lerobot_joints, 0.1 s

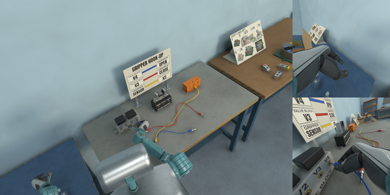R joints 26 12 -20 95 -36 -76 126, 615 -298 50, 82 3 -58, 4 -100 0, 2, tips 18 35 125, 16 59 125, 7 45 64. L joints 19 43 6 133 17 -85 102, 522 373 229, 74 -35 -57, -43 -90 0, 15, tips 15 -26 124, 15 -68 125, 6 -43 74. Torso joints 318. Base. Camera -296 31 1301, 63 -29 -72, -54 -83 -14
{"right_j1.pos": 26.4, "right_j2.pos": 11.6, "right_j3.pos": -19.8, "right_j4.pos": 94.7, "right_j5.pos": -35.7, "right_j6.pos": -76.0, "right_j7.pos": 126.3, "right_grip.pos": 2, "right_thumb_x.pos": 17.8, "right_thumb_y.pos": 35.2, "right_thumb_z.pos": 125.0, "right_index_x.pos": 15.7, "right_index_y.pos": 58.8, "right_index_z.pos": 125.5, "right_middle_x.pos": 6.9, "right_middle_y.pos": 45.0, "right_middle_z.pos": 63.6, "left_j1.pos": 18.6, "left_j2.pos": 42.7, "left_j3.pos": 5.6, "left_j4.pos": 132.6, "left_j5.pos": 17.3, "left_j6.pos": -84.6, "left_j7.pos": 102.0, "left_grip.pos": 16, "left_thumb_x.pos": 15.5, "left_thumb_y.pos": -25.8, "left_thumb_z.pos": 124.0, "left_index_x.pos": 14.9, "left_index_y.pos": -68.4, "left_index_z.pos": 125.2, "left_middle_x.pos": 6.2, "left_middle_y.pos": -43.1, "left_middle_z.pos": 74.0, "t1.pos": 317.7, "forward.pos": 0.0, "left.pos": 0.0, "turn_left.pos": 0.0}

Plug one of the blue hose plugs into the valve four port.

{"right_j1.pos": 26.3, "right_j2.pos": 11.6, "right_j3.pos": -19.8, "right_j4.pos": 94.7, "right_j5.pos": -35.8, "right_j6.pos": -76.0, "right_j7.pos": 126.3, "right_grip.pos": 1, "right_thumb_x.pos": 18.9, "right_thumb_y.pos": 43.2, "right_thumb_z.pos": 122.0, "right_index_x.pos": 16.7, "right_index_y.pos": 50.3, "right_index_z.pos": 123.6, "right_middle_x.pos": 6.9, "right_middle_y.pos": 45.0, "right_middle_z.pos": 63.7, "left_j1.pos": 18.6, "left_j2.pos": 42.7, "left_j3.pos": 5.6, "left_j4.pos": 132.6, "left_j5.pos": 17.3, "left_j6.pos": -84.6, "left_j7.pos": 102.0, "left_grip.pos": 16, "left_thumb_x.pos": 16.1, "left_thumb_y.pos": -26.1, "left_thumb_z.pos": 124.0, "left_index_x.pos": 14.7, "left_index_y.pos": -67.8, "left_index_z.pos": 125.1, "left_middle_x.pos": 6.6, "left_middle_y.pos": -43.1, "left_middle_z.pos": 73.8, "t1.pos": 317.7, "forward.pos": 0.0, "left.pos": -0.1, "turn_left.pos": 0.0}
